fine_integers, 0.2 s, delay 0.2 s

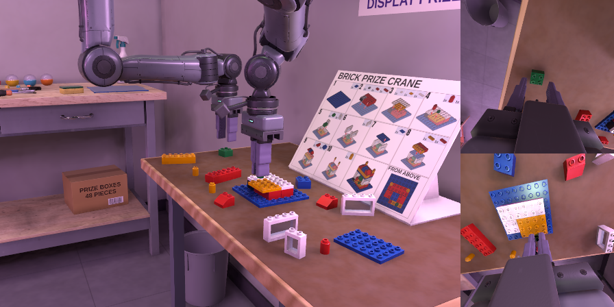R 372 -22 71, 0 0 -100, 28 -96 0, 8. L 365 366 62, 0 0 -100, 45 -89 0, 42. Base. Camera 148 -866 332, 18 95 -25, 98 -18 1
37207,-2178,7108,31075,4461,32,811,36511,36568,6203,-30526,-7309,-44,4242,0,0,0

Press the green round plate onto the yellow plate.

37166,-2265,5862,31081,4468,30,0,36512,36559,6205,-30528,-7311,-46,4242,-2,5,1
